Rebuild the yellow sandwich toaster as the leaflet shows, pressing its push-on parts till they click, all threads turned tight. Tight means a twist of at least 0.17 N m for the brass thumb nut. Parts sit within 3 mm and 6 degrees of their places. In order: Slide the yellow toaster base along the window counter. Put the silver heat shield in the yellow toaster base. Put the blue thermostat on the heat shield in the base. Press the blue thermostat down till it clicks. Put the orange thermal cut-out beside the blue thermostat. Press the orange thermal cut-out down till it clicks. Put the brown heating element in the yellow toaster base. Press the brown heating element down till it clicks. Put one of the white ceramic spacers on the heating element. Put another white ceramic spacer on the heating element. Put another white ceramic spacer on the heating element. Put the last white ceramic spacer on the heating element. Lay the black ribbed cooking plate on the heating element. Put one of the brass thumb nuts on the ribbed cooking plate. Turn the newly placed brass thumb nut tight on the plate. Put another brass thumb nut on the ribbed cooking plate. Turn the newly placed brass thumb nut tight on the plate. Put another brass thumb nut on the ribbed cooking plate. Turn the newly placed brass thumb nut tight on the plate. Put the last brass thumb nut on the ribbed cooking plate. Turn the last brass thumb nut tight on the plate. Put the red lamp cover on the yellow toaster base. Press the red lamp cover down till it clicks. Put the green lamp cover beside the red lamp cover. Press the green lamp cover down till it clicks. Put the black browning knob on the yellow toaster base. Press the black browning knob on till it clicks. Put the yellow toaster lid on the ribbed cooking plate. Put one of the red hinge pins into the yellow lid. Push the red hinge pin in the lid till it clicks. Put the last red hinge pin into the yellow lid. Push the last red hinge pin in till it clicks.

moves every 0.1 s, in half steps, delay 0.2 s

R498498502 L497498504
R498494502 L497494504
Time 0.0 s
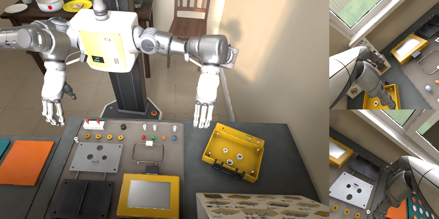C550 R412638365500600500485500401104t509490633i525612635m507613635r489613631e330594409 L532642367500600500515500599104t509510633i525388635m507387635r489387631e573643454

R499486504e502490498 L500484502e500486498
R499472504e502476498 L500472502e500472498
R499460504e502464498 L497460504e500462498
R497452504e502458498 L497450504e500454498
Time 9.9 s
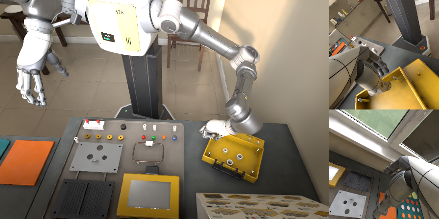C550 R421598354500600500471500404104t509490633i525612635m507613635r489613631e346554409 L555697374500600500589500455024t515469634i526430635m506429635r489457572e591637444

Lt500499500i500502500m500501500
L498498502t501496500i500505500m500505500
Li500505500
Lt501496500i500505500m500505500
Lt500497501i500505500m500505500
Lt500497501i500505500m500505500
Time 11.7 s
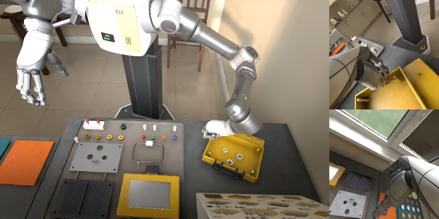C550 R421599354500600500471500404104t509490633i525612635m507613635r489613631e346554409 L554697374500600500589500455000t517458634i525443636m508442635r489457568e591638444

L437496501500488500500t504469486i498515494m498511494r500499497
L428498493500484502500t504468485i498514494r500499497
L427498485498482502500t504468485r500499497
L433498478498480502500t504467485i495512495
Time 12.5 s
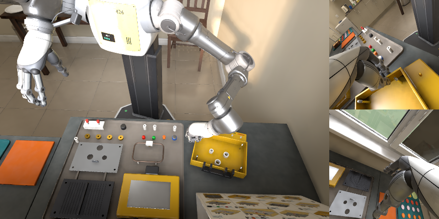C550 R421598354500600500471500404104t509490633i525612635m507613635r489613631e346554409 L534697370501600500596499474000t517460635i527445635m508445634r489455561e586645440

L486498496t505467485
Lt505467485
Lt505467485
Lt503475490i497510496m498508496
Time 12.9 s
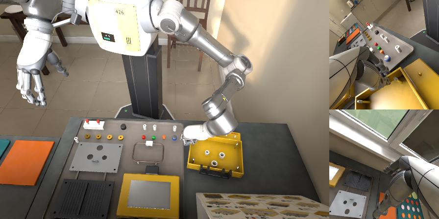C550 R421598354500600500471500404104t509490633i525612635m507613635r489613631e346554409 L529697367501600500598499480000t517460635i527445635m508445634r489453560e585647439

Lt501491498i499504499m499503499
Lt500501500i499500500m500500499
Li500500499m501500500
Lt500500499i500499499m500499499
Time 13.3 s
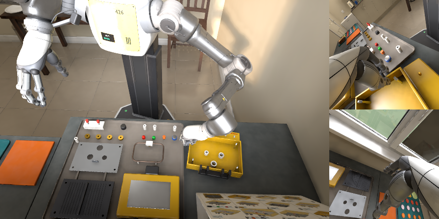C550 R421598354500600500471500404104t509490633i525612635m507613635r489613631e346554409 L529697367500600500598499480001t517461635i527444636m508444635r489453560e585647439

L500498502t500500499m500499500
Lt500502500i500497500m500497500
Lt499506499i501491500m500492500r500502503
Lt499508500i499488501m499489501r500503507
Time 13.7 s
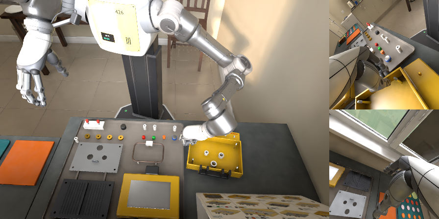C550 R421598354500600500471500404104t509490633i525612635m507613635r489613631e346554409 L529697367500600500598500480005t516463634i527442635m508442634r489453560e585647439

Lt499505500i499491500m499491501r500503507
Lt500501500m499495501r500501506
Lr500500504
Lr500500503
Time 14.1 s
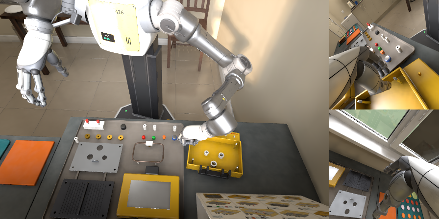C550 R421598354500600500471500404104t509490633i525612635m507613635r489613631e346554409 L529697367500600500598500480022t515469634i526431635m507431635r489456568e585647439

hold
hold
L500476502500498500500r500500501
L504452503t500499500m500502500
L520444501502498500500t501496500i500504500m500505500
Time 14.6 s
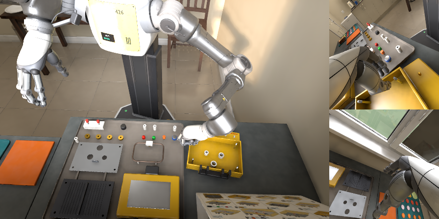C550 R421598354500600500471500404104t509490633i525612635m507613635r489613631e346554409 L529697367500600500598500480022t515468634i526431635m507431635r489456571e585647439

L542450500502496500500
L565470498t501496500m500505500e515478510
L581488496t500497500i500504500m500505500
L588500495t500497500i500504500m500505500
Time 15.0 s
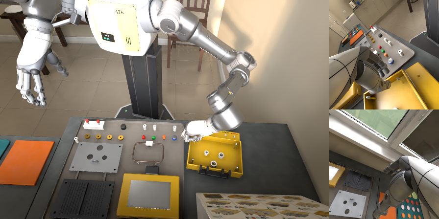C550 R421598354500600500471500404104t509490633i525612635m507613635r489613631e346554409 L533687367500600500598500482015t516465634i526433635m507435635r489456571e588641439

L590502495t500497500i500504500m500505500
L590502495t501497500i499504500m500505500
L584506495t501497501i500504501m500505500
L565522496t501497500i500504500
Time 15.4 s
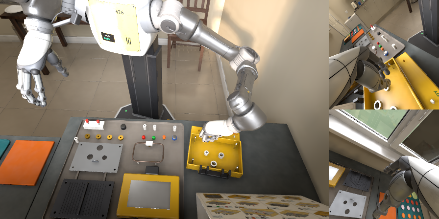C550 R421598354500600500471500404104t509490633i525612635m507613635r489613631e346554409 L554686365499600501598501482005t517461634i526438635m507441636r489456571e591636442

L543540498t501496500i500505500
L520548501t501495500
L504544503t500497499i499502499m500501499
L497524504t501492497i499504498m499504498r500500498
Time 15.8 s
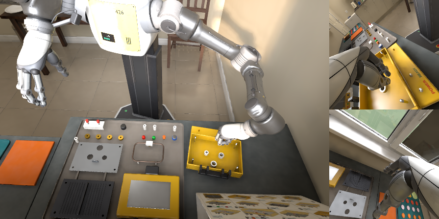C550 R421598354500600500471500404104t509490633i525612635m507613635r489613631e346554409 L567693364499600501598501482000t517457634i526443636m507445636r489456571e590638441

L498506502t501487495i498507497m499506496r500500497
Lt500495499i499503499m500502499r500500497
Lt500498500r500500497
L499498506r500500497
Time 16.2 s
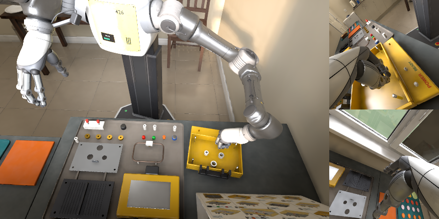C550 R421598354500600500471500404104t509490633i525612635m507613635r489613631e346554409 L567698364500600501598500482000t518455634i525445635m507447634r489456569e590639441

L500498516t500497499i500502500r500500497
L498496526498500500500r500499498
R499498504 L499496532
L501498536t500497499
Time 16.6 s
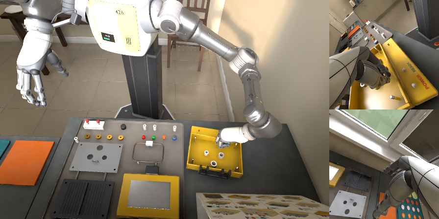C550 R421599354500600500471500404104t509490633i525612635m507613635r489613631e346554409 L567698366500600501598500482000t518455634i526444636m507446635r489456565e590639442

L500500538i500502499
L500500540
L500500542500502500500
L500498538
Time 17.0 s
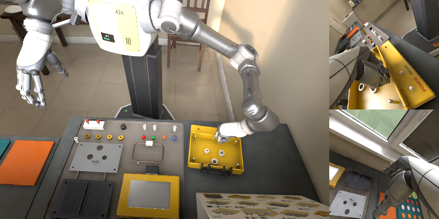C550 R421599354500600500471500404104t509490633i525612635m507613635r489613631e346554409 L567697372500600499598500483000t517456634i525447635m507447635r489455565e591638451

L501490520
L499478504i500500499
L498464498i500501500
L498454498
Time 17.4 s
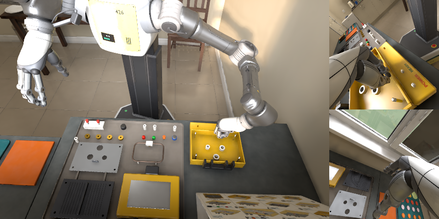C550 R421598354500600500471500404104t509490633i525612635m507613635r489613631e346554409 L568696377500600499598500482000t517456634i526446635m507447635r489455565e592638455

L498456500
L498464502i499502499
L500478502
hold
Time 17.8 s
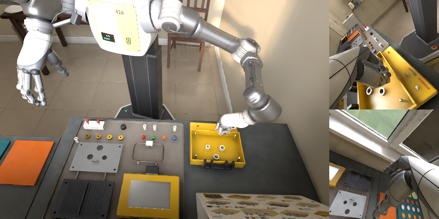C550 R421599354500600500471500404104t509490633i525612635m507613635r489613631e346554409 L568687376501600499598499482000t517456634i526445636m507447635r489455565e594633454

hold
hold
L486478500500496500500
L470462497500490500500m499501500
L439462489500480500500t500500499i500499500m500497500r500501502
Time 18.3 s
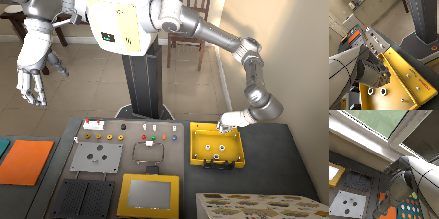C550 R421599354500600500471500404104t509490633i525612635m507613635r489613631e346554409 L568686376500600500598500482000t517456634i526445635m507447635r489455565e594633454

L412472483500472500500t499506500i501493500m500491500r500501505
L396484480500468502500t498510500i502487501m500487500r500501506
L390492479500466502500i500490500
L390496479500466502500
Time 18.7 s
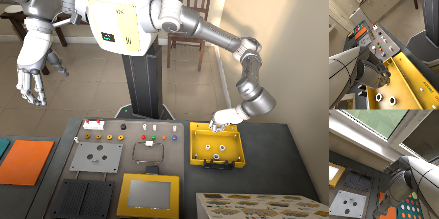C550 R421598354500600500471500404104t509490633i525612635m507613635r489613631e346554409 L556679373501600500600499495000t517457634i526443635m507443635r489456567e594633454

L390498477498466502500
L388498477498466502500e475544468
L388498479498464502500e468552461
L388498479498464502500e459558453
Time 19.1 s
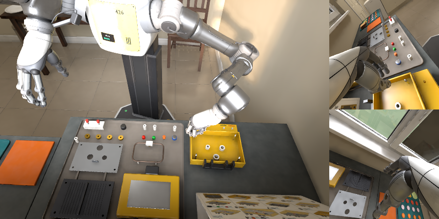C550 R421598354500600500471500404104t509490633i525612635m507613635r489613631e347554409 L532679368501600501598499520016t516465634i526433635m507433635r489457571e591638449

L388500477498464502500e449564448
L390498477498464502500e438568442
L388498479498464502500e426572438
L386498479498464502500e411574434
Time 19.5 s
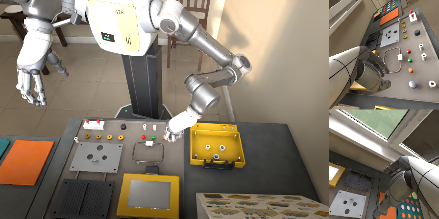C550 R421598354500600500471500404104t509490633i525612635m507613635r489613631e347554409 L506679363501600501588499548016t516466634i526433635m507433635r489457571e580653436

L388498477498464502500e399572432
L388498477500464502500e389566433
L390498479500464502500e382558436
L388498479498464500500e376548441
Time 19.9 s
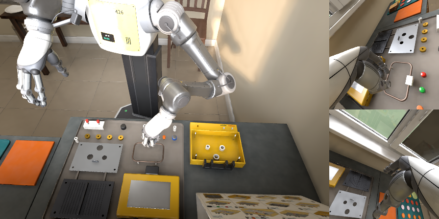C550 R421599354500600500471500404104t509490633i525612635m507613635r489613631e347554409 L482679357500600501572500570016t516466634i526433635m507433635r489457571e559668422

L388496479498462500500
L390496479498462500500
L390500479498462500500
L390506479498464500500
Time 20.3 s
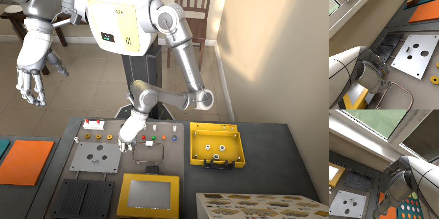C550 R421598354500600500471500404104t509490633i525612635m507613635r489613631e347554409 L461679353499600501553500585016t516466634i526433635m507433635r489457571e539675413

L392514480500464500500
L398528480500468500500
L408540482498472502500e422494484
L439548489498482502500e470490481
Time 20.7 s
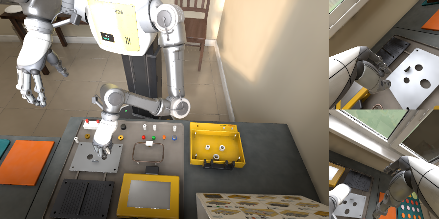C550 R421599354500600500471500404104t509490633i525612635m507613635r489613631e347554409 L438680348499600500527500596016t516466634i526433635m507433635r489457571e511678405

L471548494498490500500e497494491
L492532499
hold
hold
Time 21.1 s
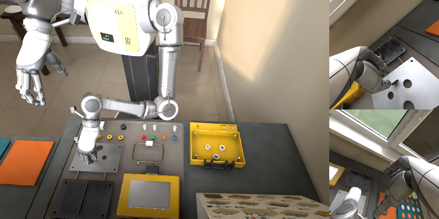C550 R420598354500600500471500404104t509490633i525612635m507613635r489613631e347554409 L424689345499600499512501599016t516466634i526433635m507433635r489457571e501677403

hold
hold
hold
L502500500
hold
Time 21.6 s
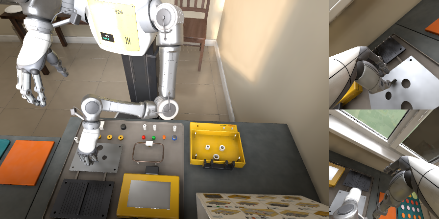C550 R421599354500600500471500404104t509490633i525612635m507613635r489613631e347554409 L424691345499600499512501599016t516466634i526433635m507433635r489457571e501677403

hold
hold
L502512502
L502524500
L502532500500500498500
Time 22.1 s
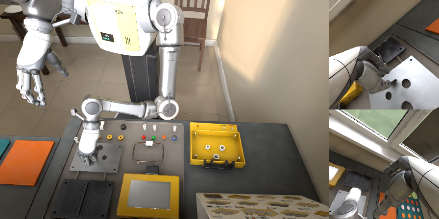C550 R421599354500600500471500404104t509490633i525612635m507613635r489613631e347554409 L424691345499600499512501599016t516466634i526433635m507433635r489457571e501677403

L502534500
L500530502
L500524502
L500514502
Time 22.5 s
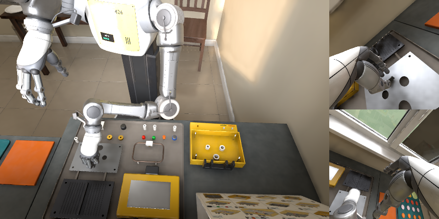C550 R421598354500600500471500404104t509490633i525612635m507613635r489613631e347554409 L424698345500600500512500599016t516466634i526433635m507433635r489457571e502678405

hold
hold
Lt500499500i500502500m500501500
Lt501496500i500505500m500504500
hold
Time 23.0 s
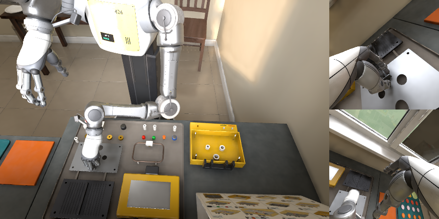C550 R421598354500600500471500404104t509490633i525612635m507613635r489613631e347554409 L424701345500600500512500599016t516466634i526434635m507433635r489457571e503679407

Lt501496500i500505500m500504500
Lt501496500i500505500m500504500
Li500505500m500504500
Lt501496500i500506500m500504500
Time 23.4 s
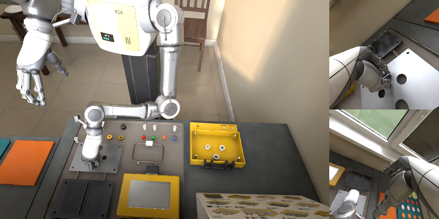C550 R421598354500600500471500404104t509490633i525612635m507613635r489613631e347554409 L424701345500600500512500599007t517462634i526439636m507438635r489457571e503679407

Lt501496500i499501499m500505500
Lt500501500i499500499
Lt502481492i497511495m499507495r500500499
Lt505462480i495522491m499516490r500500497
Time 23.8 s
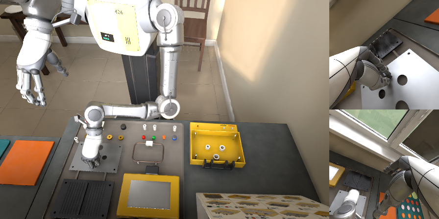C550 R421598354500600500471500404104t509490633i525612635m507613635r489613631e347554409 L424701345500600500512501599001t517459635i526442636m507443635r489457571e503679407

Lt508450466i493528485m498522484
L502496502t507452467r500500497
L502482502t507452467i493527485m500521486r500500497
L500464502t507452468r500500497
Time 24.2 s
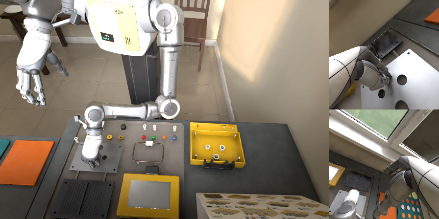C550 R421599354500600500471500404104t509490633i525612635m507613635r489613631e347554409 L424701345500600500512500599000t517457633i525444635m506445634r489456568e503679407

L500456502t507452468r500500497
L500458502t507452468r500499497e491488478
L500472502t507452468r500499497
Lt507452468r500499497
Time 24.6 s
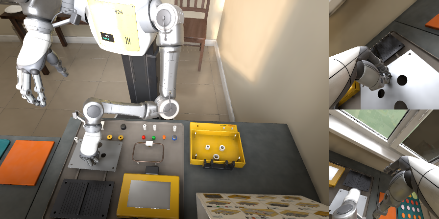C550 R421599354500600500471500404104t509490633i525612635m507613635r489613631e347554409 L424695345500600499512501599000t517457633i526444635m506445634r489456565e502678405

Lt507452468r500499498
Lt507452468
L500494502t507452468r500498499
L506476503500504500500t507452468
L514456504500510500500t506452468
